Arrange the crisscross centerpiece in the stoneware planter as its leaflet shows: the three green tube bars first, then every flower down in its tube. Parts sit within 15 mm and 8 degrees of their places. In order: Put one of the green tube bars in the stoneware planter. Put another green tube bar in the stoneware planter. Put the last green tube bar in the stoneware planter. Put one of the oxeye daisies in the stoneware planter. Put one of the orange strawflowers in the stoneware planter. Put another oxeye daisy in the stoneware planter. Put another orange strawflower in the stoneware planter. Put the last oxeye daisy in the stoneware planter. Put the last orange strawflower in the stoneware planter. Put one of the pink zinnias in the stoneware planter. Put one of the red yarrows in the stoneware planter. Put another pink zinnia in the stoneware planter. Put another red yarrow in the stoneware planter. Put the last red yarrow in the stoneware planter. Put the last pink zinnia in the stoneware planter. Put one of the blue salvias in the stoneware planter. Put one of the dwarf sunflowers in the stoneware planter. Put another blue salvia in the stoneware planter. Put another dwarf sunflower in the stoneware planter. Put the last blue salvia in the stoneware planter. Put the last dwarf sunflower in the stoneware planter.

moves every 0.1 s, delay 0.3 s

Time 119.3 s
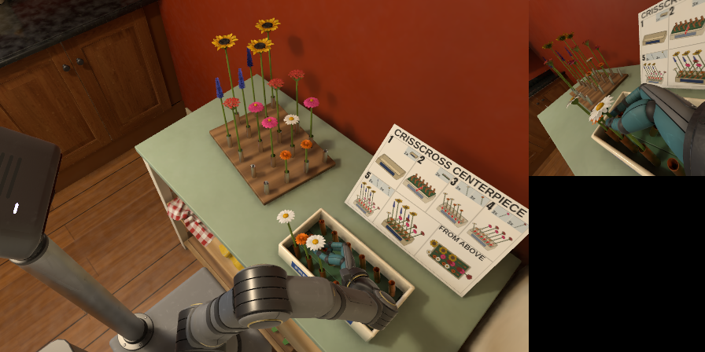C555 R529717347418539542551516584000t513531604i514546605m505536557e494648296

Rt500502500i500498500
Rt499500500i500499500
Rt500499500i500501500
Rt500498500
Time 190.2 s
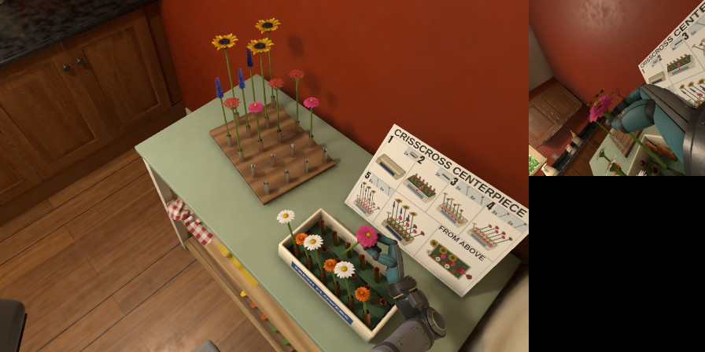C555 R553693341412483545547493588000t513532604i514546605m505537558e522668260

hold
R500500500
R500500500500500500500
hold
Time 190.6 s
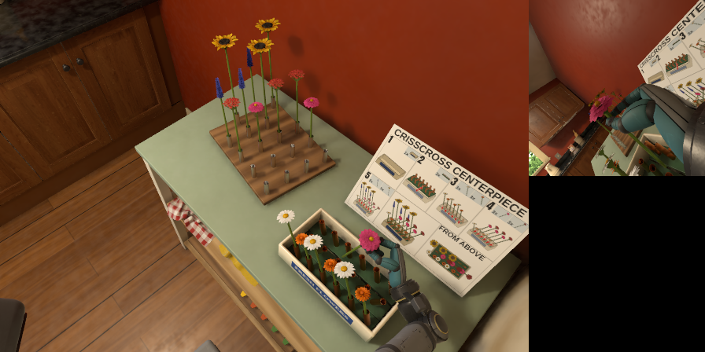C555 R553694340412482544546492588000t513532604i514546605m505537558e524671260

hold
R500499501
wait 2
R500500500
hold
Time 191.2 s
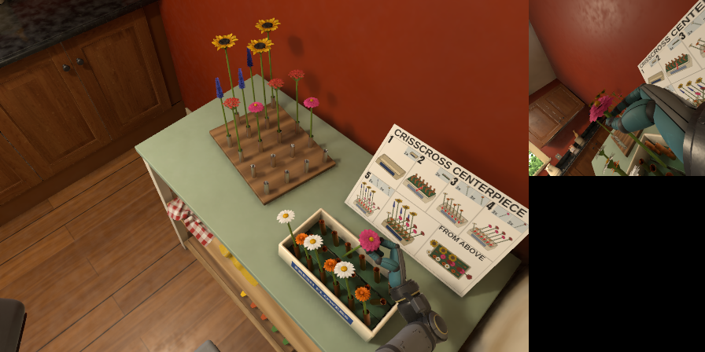C555 R553694340412482544546492588000t513532604i514546605m505537558e524671260

hold
R501503496501502502500
R502506493501504505500
R502510490502506507500
R502511490502506508500
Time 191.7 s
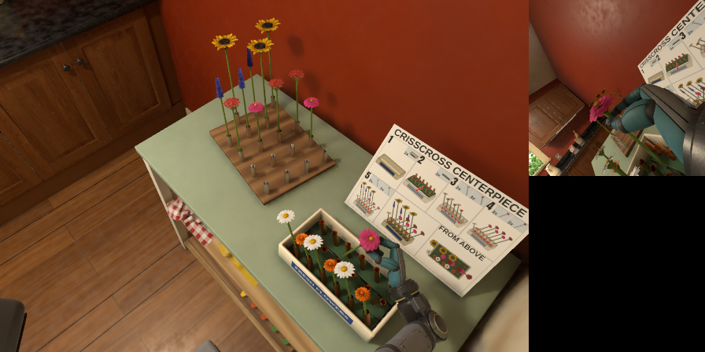C555 R553694341412482544546492588000t513532604i514546605m505537558e524671260

R501513494
R499515498501502504500
R498517502
R498519503
